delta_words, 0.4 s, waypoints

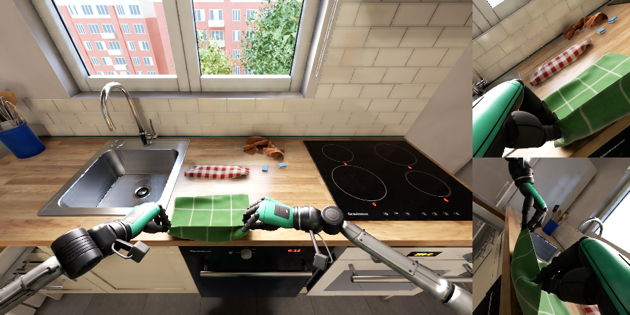R 33 485 277, -59 79 16, -76 -61 20, 0, tips 16 47 124, 28 51 126, 4 49 127, -13 47 122, -27 49 110. L -206 485 276, 21 95 21, -17 25 -95, 0, tips 13 -40 126, 20 -51 126, 3 -50 126, -12 -47 122, -28 -49 110. Base. Head 0 39. Camera 733, 0 63 77, 100 0 0

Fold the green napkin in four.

R up 1 near 2 tipaway 0t502524489i491485494m501491495r500500500l500500500 L up 1 near 2 tipaway 0t504471489i500517493m501508496r500500500l501499500 B500500500 E501500
